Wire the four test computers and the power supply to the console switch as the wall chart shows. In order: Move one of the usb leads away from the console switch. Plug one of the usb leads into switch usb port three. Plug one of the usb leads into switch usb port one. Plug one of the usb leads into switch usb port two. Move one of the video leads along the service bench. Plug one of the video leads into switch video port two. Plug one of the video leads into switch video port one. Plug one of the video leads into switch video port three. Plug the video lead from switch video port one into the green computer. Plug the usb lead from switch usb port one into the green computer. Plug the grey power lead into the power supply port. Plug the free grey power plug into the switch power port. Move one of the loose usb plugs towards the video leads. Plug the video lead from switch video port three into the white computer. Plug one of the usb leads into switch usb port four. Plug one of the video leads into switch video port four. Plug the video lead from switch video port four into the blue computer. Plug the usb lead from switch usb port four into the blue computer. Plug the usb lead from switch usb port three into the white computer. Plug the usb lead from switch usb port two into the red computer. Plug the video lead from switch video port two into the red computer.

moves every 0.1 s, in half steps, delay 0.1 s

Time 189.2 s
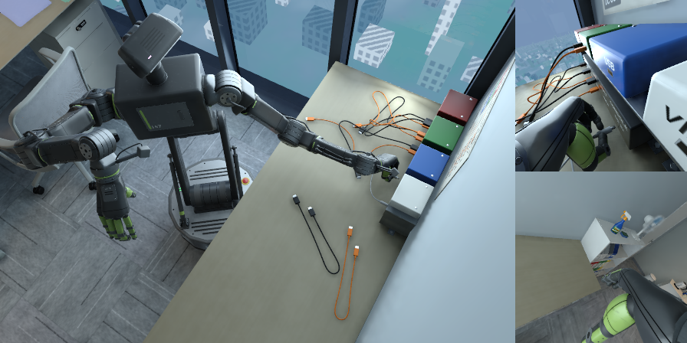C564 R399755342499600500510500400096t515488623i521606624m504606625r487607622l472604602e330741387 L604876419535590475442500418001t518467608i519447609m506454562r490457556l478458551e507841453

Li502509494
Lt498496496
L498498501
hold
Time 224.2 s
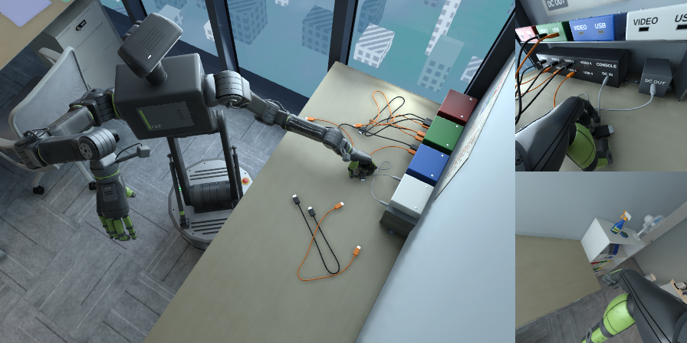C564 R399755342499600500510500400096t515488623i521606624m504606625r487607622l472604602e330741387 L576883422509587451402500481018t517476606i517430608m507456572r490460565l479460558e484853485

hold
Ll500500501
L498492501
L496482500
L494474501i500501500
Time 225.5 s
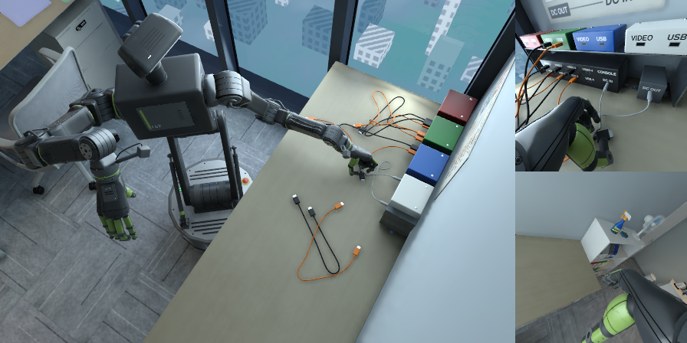C564 R399755342499600500510500400096t515488623i521606624m504606625r487607622l472604602e330741387 L575877422509587451402500481017t517476606i517431608m506457574r490460566l478461560e485853486

L499474503521500504500
L498470504528500504500
L499488505531500505500
L500516507526500505500
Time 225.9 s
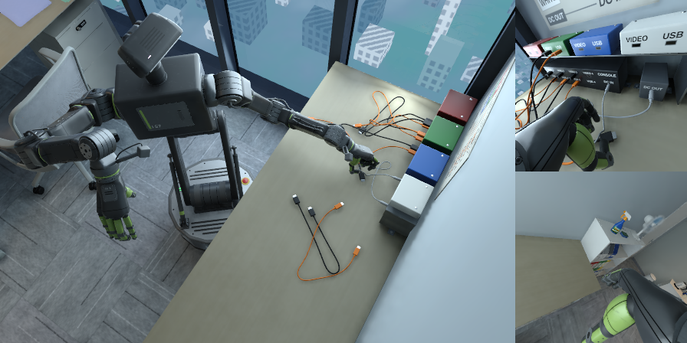C564 R399755342499600500510500400096t515488623i521606624m504606625r487607622l472604602e330741387 L575873423507593464402500481020t517477606i517429608m506457574r490460566l478461560e490850484

L499526505516500504500
L498524504
L497516502
hold
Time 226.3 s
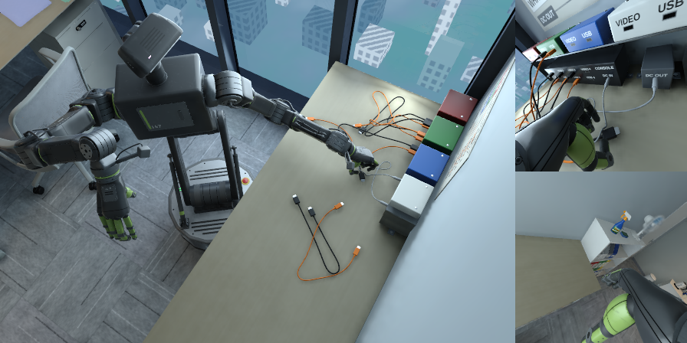C564 R399755342499600500510500400096t515488623i521606624m504606625r487607622l472604602e330741387 L575878425504597476402500481020t517478606i517429608m506457574r490460566l478461560e493849483

L498500501
hold
hold
hold
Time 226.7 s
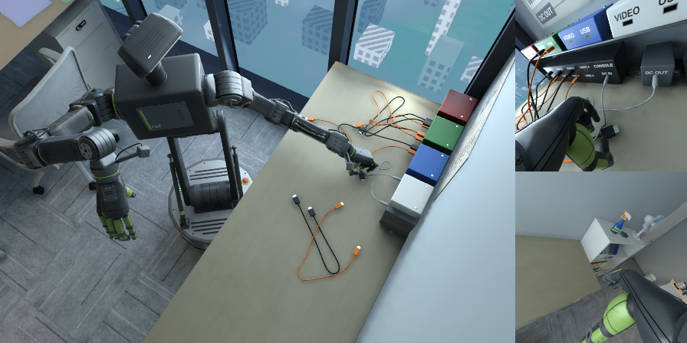C564 R399755342499600500510500400096t515488623i521606624m504606625r487607622l472604602e330741387 L575880425504597476402500481020t517478606i517429608m506457574r490460566l478461560e493850483

L497496499t500498499i500502499
L500496496499504498500t500490498i501509497m500500498r500499498l501500498
L499496491501506497500t500496499i501504499m500500499r499500500l500500499
L499496491502506499500t501489497i502510497m500500497r500499498l500500498
L499496491500506500500t500503501i499497502m500500501r500500501l500500501
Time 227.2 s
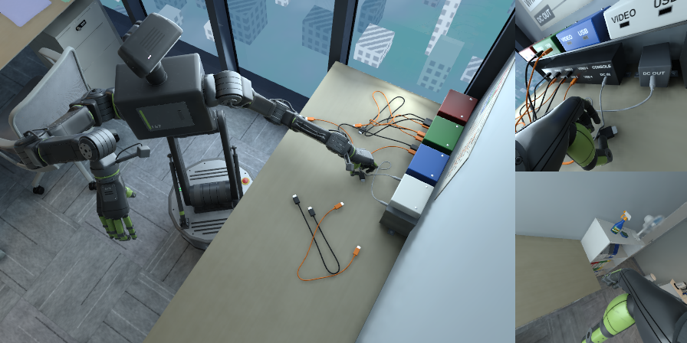C564 R399755342499600500510500400096t515488623i521606624m504606625r487607622l472604602e330741387 L575879423505597476402501483010t517471605i518435606m507457573r490460565l479461559e493850483

L499498491498506501500i499496502r500500501
L499498491500506500500
L499498491500506500500
L498500492
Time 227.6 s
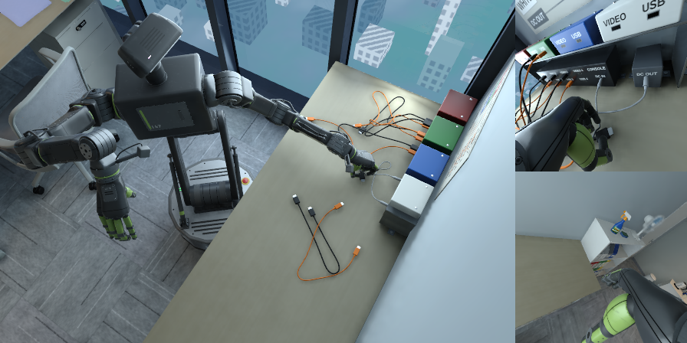C564 R399755342499600500510500400096t515488623i521606624m504606625r487607622l472604602e330741387 L575879421503597476401500487014t517473606i517432608m507457574r490460566l479461559e494849482

L499504494500502500500
L499506498
L498506501
L497508502
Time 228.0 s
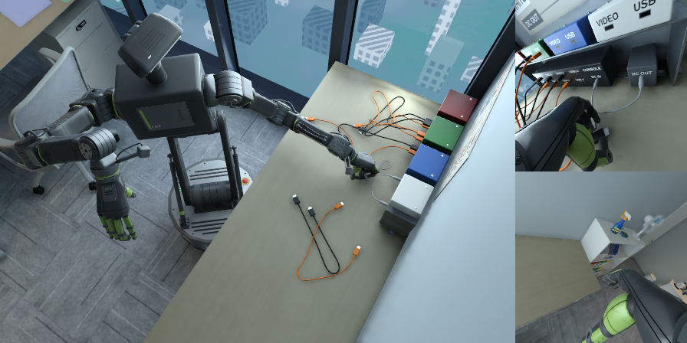C564 R399755342499600500510500400096t515488623i521606624m504606625r487607622l472604602e330741387 L576881420503597477401500489015t517474606i517432608m507457574r490460566l479461560e495849481

L497510502
L498510501
L499508503e501498506
L499506503
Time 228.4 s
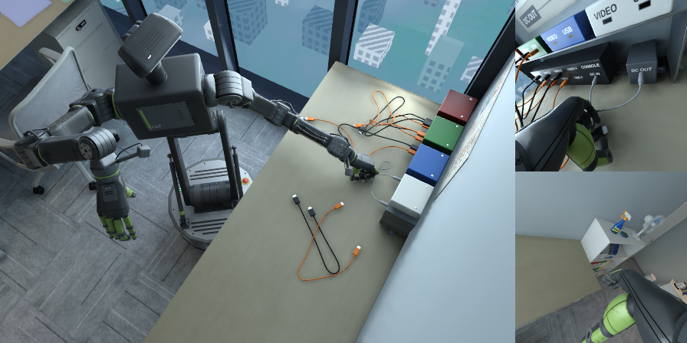C564 R399755342499600500510500400096t515488623i521606624m504606625r487607622l472604602e330741387 L575883420503597476401500489015t517474606i517432608m507457574r490460566l479461560e494849481

L499508503
L498508501
L497508502
L498496501
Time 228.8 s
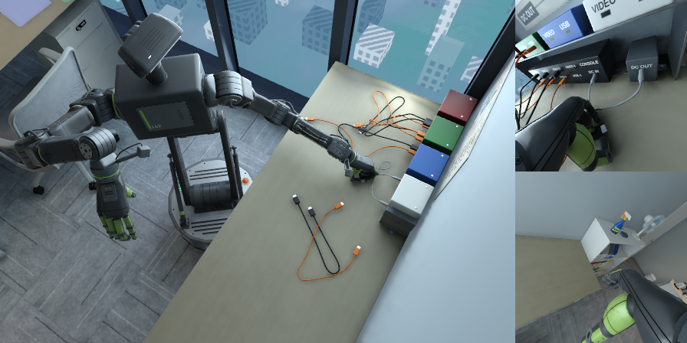C564 R399755342499600500510500400096t515488623i521606624m504606625r487607622l472604602e330741387 L576885420503597476401500489015t517474606i517432608m507457574r490460566l479461560e494849482

Lt500501501
hold
L498498501
hold
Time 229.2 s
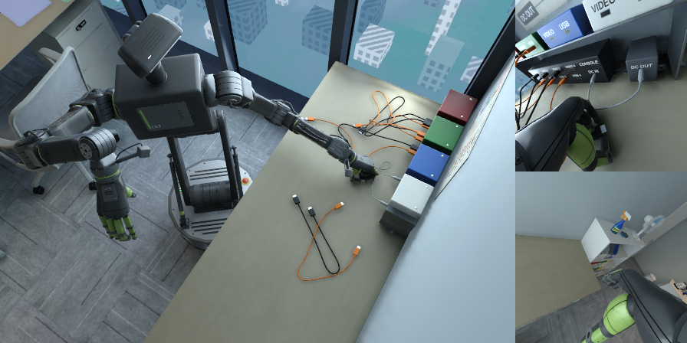C564 R399755342499600500510500400096t515488623i521606624m504606625r487607622l472604602e331741387 L576885420503597476401500489016t517475606i517431608m507457574r490460566l479461560e494849482

hold
Lt500499500i500501500
L497496502t500495500i500505500
L497494502498502501500
Li501505500
Li501505500
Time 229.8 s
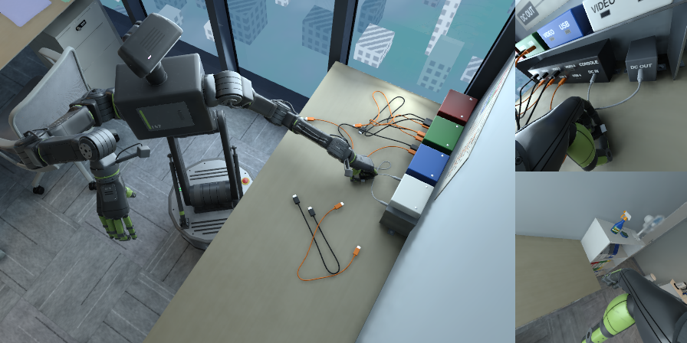C564 R399755342499600500510500400096t515488623i521606624m504606625r487607622l472604602e330741387 L575885420502597476401500490010t517471606i517435608m507457574r490460566l479461560e494849482

Lt500499500i500505500
Lt500502499i500501499
Lt501497498i501504498m500500499r500500499l500500499
Lt501494498i501506497m500500497r500500497l500500497
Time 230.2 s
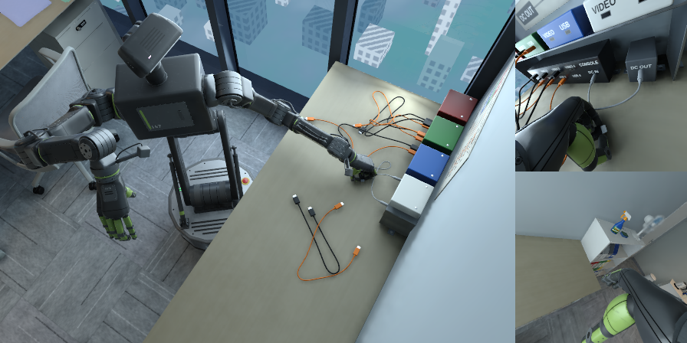C564 R399755342499600500510500400096t515488623i521606624m504606625r487607622l472604602e330741387 L575885420502597476400500490008t517471607i518438608m507457574r490460566l479461560e494849482

Lt501493498i501507497l501500497
Lm500500497r500500497
Lm500500497r500500497l501499498
Lt500494498m500500497l501500498
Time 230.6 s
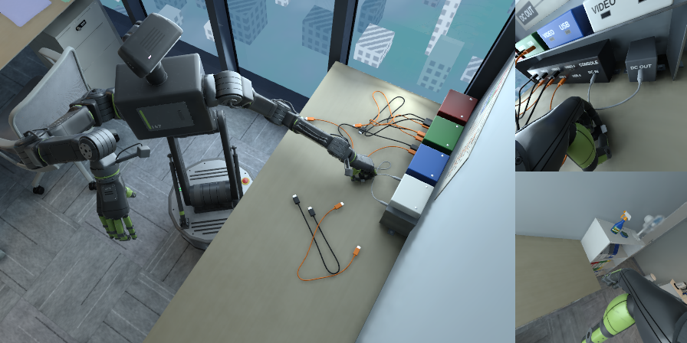C564 R399755342499600500510500400096t515488623i521606624m504606625r487607622l472604602e330741387 L575885420502597476400500490007t518470606i518439608m507457571r490460563l479461557e494849482

Li501508497m500500497r500500497l500500498
Lm500500497r500500497l500500498
hold
Lt500494497m500500497r500499498l500499498
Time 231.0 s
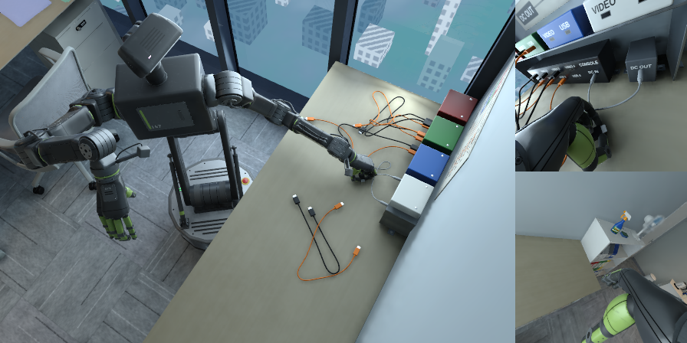C564 R399755342499600500510500400096t515488623i521606624m504606625r487607622l472604602e330741387 L575885420502597476400500490007t518469607i518439608m507457567r490460560l479460554e494849482

hold
hold
Lm500499498r500499499l500499498
hold
